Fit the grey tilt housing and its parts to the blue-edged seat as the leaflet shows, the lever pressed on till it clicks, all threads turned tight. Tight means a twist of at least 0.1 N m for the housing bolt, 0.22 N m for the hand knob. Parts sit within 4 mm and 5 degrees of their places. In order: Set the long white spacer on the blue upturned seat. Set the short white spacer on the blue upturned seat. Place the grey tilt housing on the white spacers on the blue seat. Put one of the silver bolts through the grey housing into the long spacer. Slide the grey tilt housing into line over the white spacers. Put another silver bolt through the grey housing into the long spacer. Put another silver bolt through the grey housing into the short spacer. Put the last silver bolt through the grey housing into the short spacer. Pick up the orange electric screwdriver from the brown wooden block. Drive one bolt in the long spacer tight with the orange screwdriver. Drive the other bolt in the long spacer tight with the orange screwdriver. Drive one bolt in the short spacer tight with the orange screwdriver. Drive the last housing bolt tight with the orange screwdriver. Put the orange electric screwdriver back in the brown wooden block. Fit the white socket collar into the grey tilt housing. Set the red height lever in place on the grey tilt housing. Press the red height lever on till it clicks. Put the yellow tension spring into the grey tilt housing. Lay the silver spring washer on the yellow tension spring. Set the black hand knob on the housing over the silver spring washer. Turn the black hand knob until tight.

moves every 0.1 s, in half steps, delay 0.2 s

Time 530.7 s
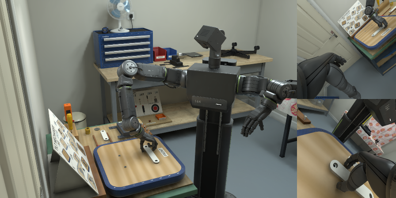C522 R493707580502600497594499535048t513509604i520570605m505568605r491534555l482533550e466604614 L604644511500600500593500536081t513510603i518411604m503410605r489410602l476412586e691614551

R499458504502506500500t502526495i499488499m500488497e489494538
R494452510502518500500t499493501i500501500m500504501r500500501l500500501e486490553
R489458513504534499500i501505500r500500502e480498571
R482468519506550501500l500500502e480504579
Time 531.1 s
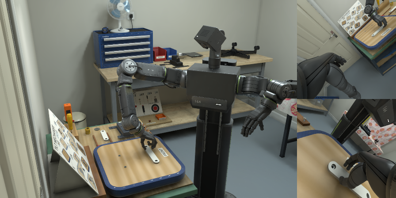C522 R493702580502600498594499533017t514530601i519561605m505558603r491534553l482533548e465603620 L604644511500600500593500536081t513510603i518411604m503410605r489410602l476412586e691614551

R477480524508562500500e481510585
R476488526510570500500e482518595
R476492526510574500500e484530605
R474494529510576500500e489534610
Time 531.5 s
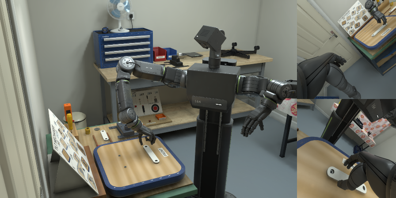C522 R490697583502600500600498506044t512511605i520568605m505567606r491534555l482533550e462604634 L604644511500600500593500536081t513510603i518411604m503410605r489410602l476412586e691614551

R471496532510578500500 L501500504
R467496535508576498500
R465496535507576496500e513502587
R466498537505576495500e518486574
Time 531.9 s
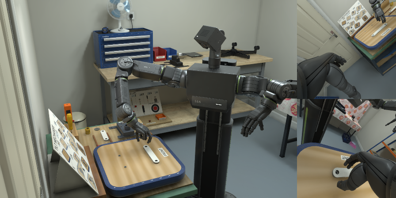C522 R485696588503600505593499464044t512511605i520568605m505567606r491534555l482533550e461608652 L604644512500600500593500536081t513510603i518411604m503410605r489410602l476412586e691614551

R464498540505576495500e522474567
R461498542505576497500e526470564
R458498547505576497500e528474563
R452502555505576497500e532472562
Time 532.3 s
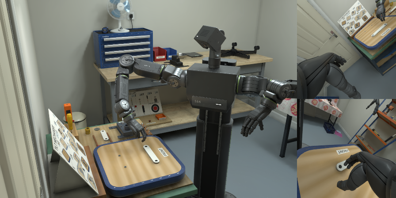C522 R479696593509599505569498428044t512511605i520568605m505567606r491534555l482533550e464606664 L604644512500600500593500536081t513510603i518411604m503410605r489410602l476412586e691614551

R441506564504578499500e535478568
R432510576502578501500e540484571
R422514585503576503500e544492578
R417518592501576506500e545502577
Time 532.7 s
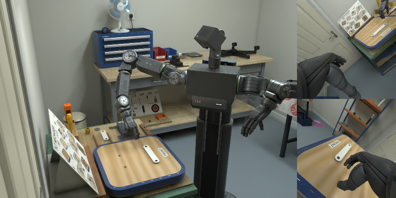C522 R471697602513599503533499405044t512511605i520568605m505567606r491534555l482533550e470602675 L604644512500600500593500536081t513510603i518411604m503410605r489410602l476412586e691614550

R414518597501576506500e547508573
R413520599501576506500e545510567
R413520599501576506500e540510554
R411520600503576505500e533506541
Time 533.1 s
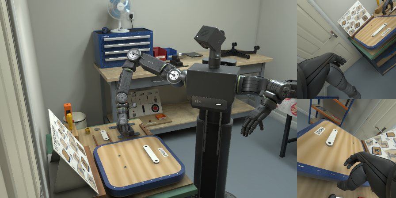C522 R458699616511599498490500401044t512511605i520568605m505567606r491534555l482533550e478603687 L604644512500600500593500536081t513510603i518411604m503410605r489410602l476412586e691614550

R409520600506576507500e523500525
R407522601506574507500e508496506
R406522603506574507500
R404522604508572506500
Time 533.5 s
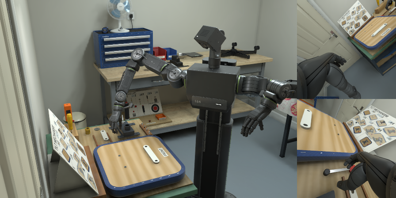C522 R443703632507600496449501414044t512511605i520568605m505567606r491534555l482533550e482604693 L604644512500600500593500536081t513510603i518411604m503410605r489410602l476412586e691614550

R404522606508572506500e468480454
R408524596508568508500e460486446
R420528585506560507500e457496442
R439530564505546505500
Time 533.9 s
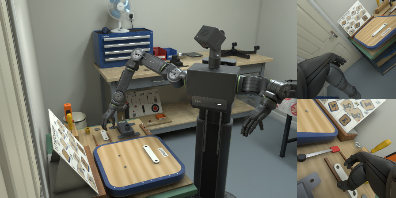C522 R428707649503600497419501442044t512511605i520568605m505567606r491534555l482533550e479602688 L604644512500600500593500536081t513510603i518411604m503410605r489410602l476412586e691614550

R461530544505530503500
R479522524503518503500
hold
hold
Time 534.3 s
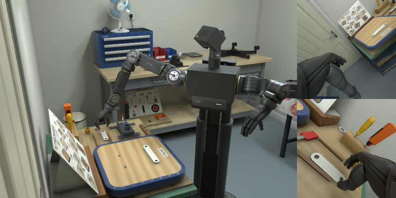C522 R418712659501600499407501464044t512511605i520568605m505567606r491534555l482533550e474604682 L603644512500600500593500536081t513510603i518411604m503410605r489410602l476412586e691614550

R500500502
hold
hold
R503504503
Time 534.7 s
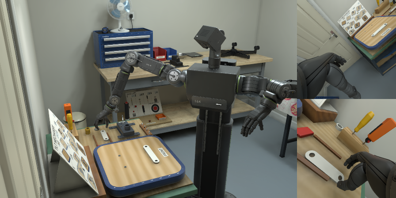C522 R417713659500600500406500466044t512511605i520568605m505567606r491534555l482533550e473604681 L603644512500600500593500536081t513510603i518411604m503410605r489410602l476412586e691614550

R503510503
R503520505502498500500
R503528505
R503532503
R502532501
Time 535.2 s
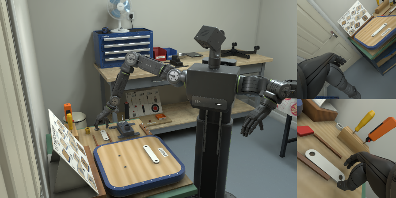C522 R417715660500600500406500466044t512511605i520568605m505567606r491534555l482533550e472607681 L604644512500600500593500536081t513510603i518411604m503410605r489410602l476412586e691614550

R503526503
R503518503
hold
hold
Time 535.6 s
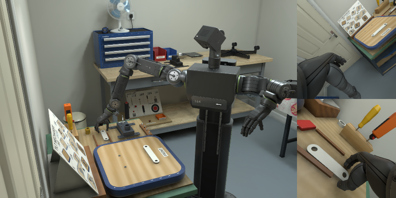C522 R418720660500600501406501465044t512511605i520568605m505567606r491534555l482533550e471610680 L603644512500600500593500536081t513510603i518411604m503410605r489410602l476412586e691614550

hold
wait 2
Rt500506500i500495500m500495500
hold
Rt500506500i500495500m500495500
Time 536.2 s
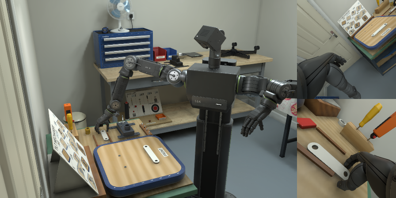C522 R418721660500600501406500465043t512512605i520567605m505567605r491534555l482533550e471611680 L604644512500600500593500536081t513510603i518411604m503410605r489410602l476412586e691614550

Rt500505500i500495500m500495500
Rt500505500i500495500m500495500
Ri500495500m500495500
Rt500505500i500499500m500494500
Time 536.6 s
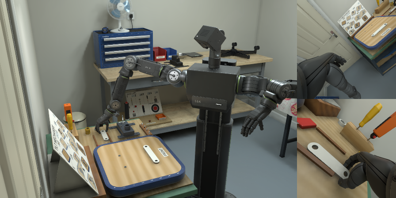C522 R418721660500600501406500465031t512517605i520561605m505561605r491534555l482533550e471611680 L604644512500600500593500536081t513510603i518411604m503410605r489410602l476412586e691614550

Rt501506499i499497499m500497499
Rt502520494i498490497m500491496r500500498l500500498
Rt503532487i498484495m499486493
Rt504535485i498482495m499484493r500500497l501500498
Ri498482494m499483493l501501498
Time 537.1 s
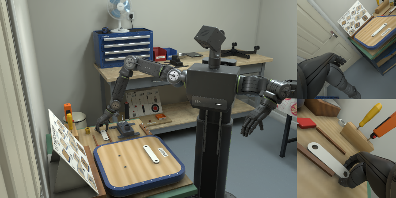C522 R418721660500600501406501465027t513520604i520559605m505558605r492534554l482533549e471611680 L604644512500600500593500536081t513510603i518411604m503410605r489410602l476412586e691614550

Ri498481494r500500498
Rr500500498l500500498e492496485
Rr500500498l500500498e488492476
Re484492469
Rr500500498l500500498e487490470
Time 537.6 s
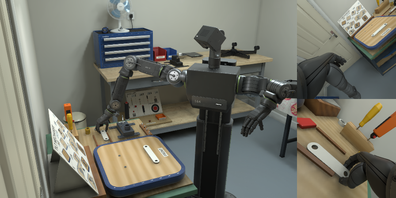C522 R418721660500600501406500466026t512521604i520559605m505558605r492534551l482534546e470610679 L603644512500600500593500536081t513510603i518411604m503410605r489410602l476412586e691614550

R500498500e486492468
R502492500
R502482500r500501498l500501499
R502462501
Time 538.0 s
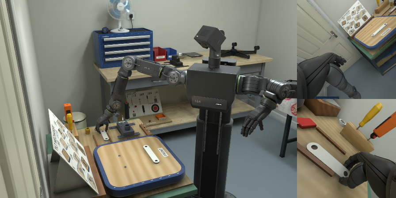C522 R417721660500600501406500466026t512521604i521559605m505558605r492534549l482534544e468609674 L603644512500600500593499536081t513510603i518411604m503410605r489410602l476412586e691614550

R504444501500498500500
R508426500500488500500
R514418497500478500500
R521420495498466500500
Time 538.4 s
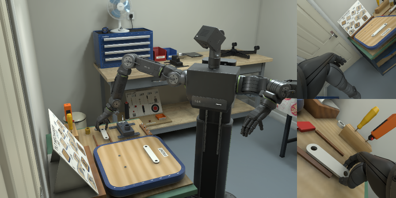C522 R418715660500600501406500465026t512521604i521559605m505558605r492535548l482535544e470602674 L603644512501600500593499536081t513510603i518411604m503410605r489410602l476412586e691614550

R526428498500458500500e553462559
R531434499500450500500e537456526
R534436496500444500500e519444483
R542442479500446498500e509440461
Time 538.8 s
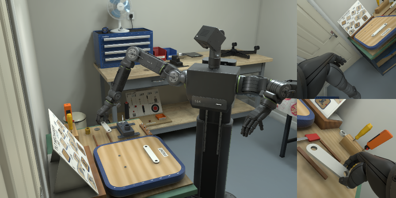C522 R420702659499600501415500448026t512521604i521559605m505558605r492535548l482535544e478594682 L604644512500600500593500536081t513510603i518411604m503410605r489410602l476412586e691614550

R545452456499458496500
R545466430500476498500
R543482405500496500500
R541494397500508500500
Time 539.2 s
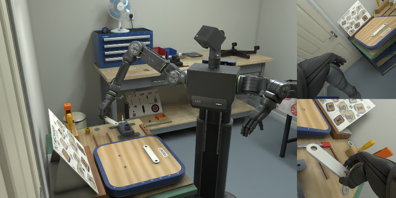C522 R426693655499600501432500427026t512521604i521559605m505558605r492535548l482535544e480586677 L603644512501600500593499536081t513510603i518411604m503410605r489410602l476412586e691614550

R539500404500512498500e539586612
R537502413499512496500e528608600
R532502418498512499500e512604567
R532502404498516500500
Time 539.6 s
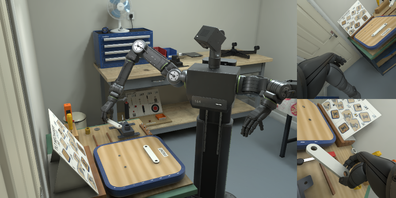C522 R432692640499600501429500429026t512521604i521559605m505558605r492535548l482535544e486596692 L604644512500600500593500536081t513510603i518411604m503410605r489410602l476412586e691614550

R534504387498520500500
R539502371498524500500
R542502366498524500500e436578448
R544502366499524502500e428572425
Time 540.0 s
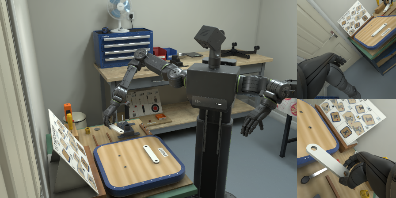C522 R438693623500600501423501436026t512521604i521559605m505558605r492535548l482535544e482611695 L604644512500600500593500536081t513510603i518411604m503410605r489410602l476412586e691614550

R546502365500524502500
R546504365500524502500
R546504365500524500500
R546506367498524500500
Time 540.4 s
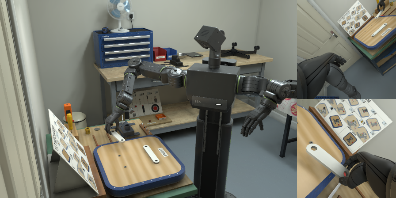C522 R444694601500600501415500447026t512521604i521559605m505558605r492535548l482535544e470622681 L603644512500600500593500536081t513510603i518411604m503410605r489410602l476412586e691614550

R545506372498522500500
R539512388498520500500
R533520408498516500500
R522526439500512500500
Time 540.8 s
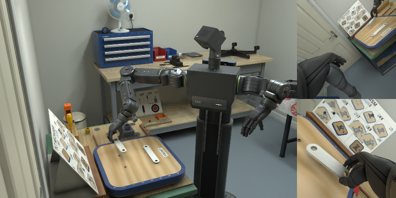C522 R451695579500600500409500459026t512521604i521559605m505558605r492535548l482535544e461629659 L603644512500600500593500536081t513510603i518411604m503410605r489410602l476412586e691614550

R514524466
R507516486
hold
hold
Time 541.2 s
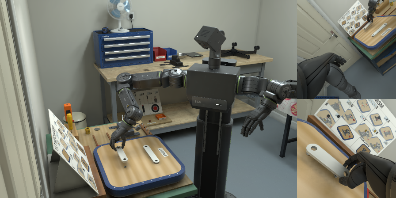C522 R454699569500600501406500465026t512521604i521559605m505558605r492535548l482535544e459633649 L604644512500600500593500536081t513510603i518411604m503410605r489410602l476412586e691614551

hold
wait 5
R502502501498502499500
R502504500496502499500
R502504500493502498500
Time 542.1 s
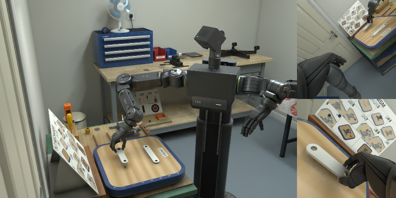C522 R454699569500600500406500465026t512521604i521559605m505558605r492535548l482535544e459633648 L604644512500600500593500536081t513510603i518411604m503410605r489410602l476412586e691614551

R502504500e500494498
R502508500
R502512500
R502518500
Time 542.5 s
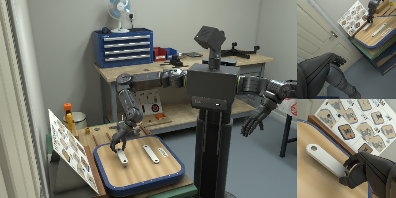C522 R454700568501600498406500466026t512521604i521559605m505558605r492535548l482535544e459633648 L604644512500600500593500536081t513510603i518411604m503410605r489410602l476412586e691614551

R500520500
R500520502
R500520502
R501518504t503533485m500484494r500501499l500501499
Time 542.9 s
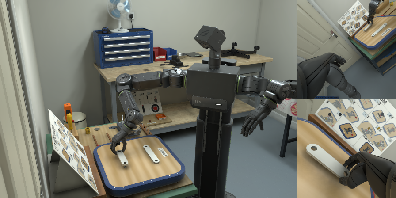C522 R454703568501600497406500466026t512521604i521559605m505558605r492535548l482535544e459634647 L604644512500600500593500536081t513510603i518411604m503410605r489410602l476412586e691614551

R500514502
R500508502
R502504501
R502504501
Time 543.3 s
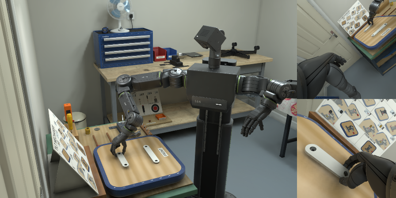C522 R454706568501600497406500466026t511521604i521558605m506559605r492535547l481535543e459635647 L604644512500600500593500536081t513510603i518411604m503410605r489410602l476412586e691614551

hold
Rt507533486m498483493r500501500
R500504502
hold
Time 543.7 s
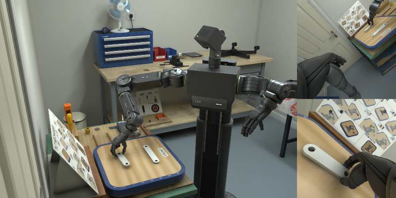C522 R454706568501600497406500466025t510521604i521558605m506559605r492536547l481535543e459635647 L604644512500600500593500536081t513510603i518411604m503410605r489410602l476412586e691614551

hold
hold
R500502502
R500500502
R500496502500504500500
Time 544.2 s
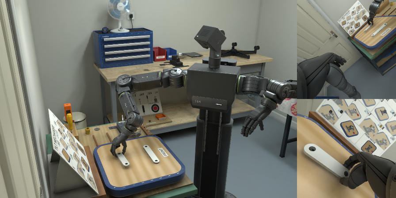C522 R454706568501600497406500466025t510521604i521559605m505559605r492536547l481536543e459635647 L604644512500600500593500536081t513510603i518411604m503410605r489410602l476412586e691614550

R502494500500508500500t508533486i497481494
R502496500498512500500
R502498500498512500500
R502502500500510500500
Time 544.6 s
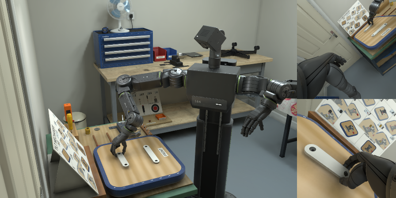C522 R454706568501600497405500468026t512521604i521559605m505558605r492536547l481536543e459635646 L604644512500600500593500536081t513510603i518411604m503410605r489410602l476412586e691614551

R502504500
R500504502
R500504502t503534485m500485494
hold
